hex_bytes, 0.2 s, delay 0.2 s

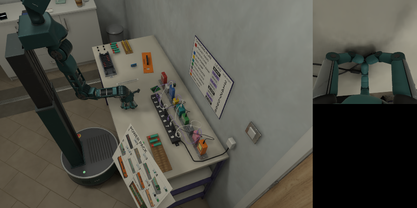R -174 1301 1044, 16 98 -9, -3 -8 -100, 9, tips 0 -12 134, 11 6 130, -12 7 134. Base. Camera 1298, 1 77 64, 100 -1 0

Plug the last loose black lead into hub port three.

800800800800800800FFF8008167FF7F77EE809800800800800800800
